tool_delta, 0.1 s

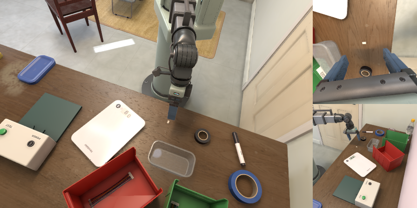R 115 584 357, -1 97 -25, 28 24 93, 91. Camera 675, 7 84 53, 100 -8 0

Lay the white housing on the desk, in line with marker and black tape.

R501503480509498500503
